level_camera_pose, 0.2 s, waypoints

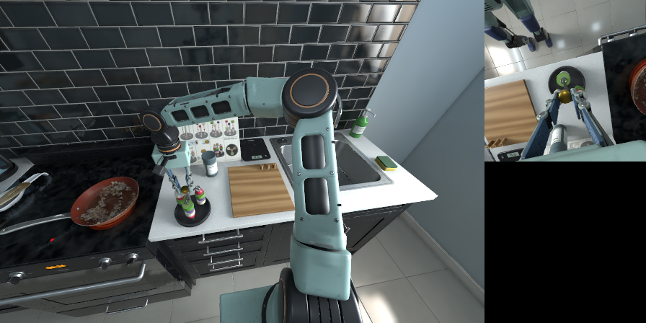R -212 482 397, 0 100 0, -98 0 -18, 28. Base. Camera 670, 0 67 74, 100 0 0
R447621349500600500402500482028 B500500500

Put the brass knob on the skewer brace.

R446621351500600500402500482017
